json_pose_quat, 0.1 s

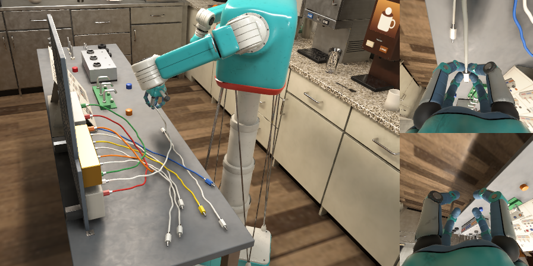R 305 -331 244, 22 -10 -97, 92 35 17, 38, tips 0 -25 123, 26 0 123, 0 26 123, -26 0 123. L 399 29 137, 17 -17 -97, 0 99 -17, 13, tips 0 11 121, 11 0 121, 0 -16 123, -16 0 123. Base. Camera -42 1386 881, 14 -84 -52, -98 -21 6
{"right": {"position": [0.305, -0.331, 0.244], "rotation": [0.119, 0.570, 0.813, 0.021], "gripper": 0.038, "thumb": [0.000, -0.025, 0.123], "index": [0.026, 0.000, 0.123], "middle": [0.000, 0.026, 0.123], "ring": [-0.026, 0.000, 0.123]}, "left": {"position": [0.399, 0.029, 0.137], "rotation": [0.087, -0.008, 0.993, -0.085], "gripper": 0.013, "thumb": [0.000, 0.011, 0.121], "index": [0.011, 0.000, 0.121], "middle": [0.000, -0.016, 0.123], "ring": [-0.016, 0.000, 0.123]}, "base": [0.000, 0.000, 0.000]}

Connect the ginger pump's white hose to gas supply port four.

{"right": {"gripper": 0.037, "thumb": [0.000, -0.026, 0.123], "middle": [0.000, 0.026, 0.124], "ring": [-0.025, 0.000, 0.123]}, "left": {"position": [0.399, 0.070, 0.157], "rotation": [0.092, -0.086, 0.989, -0.073], "gripper": 0.000, "thumb": [0.000, -0.009, 0.107], "index": [-0.018, 0.000, 0.098], "middle": [0.000, 0.017, 0.098], "ring": [0.018, 0.000, 0.097]}}
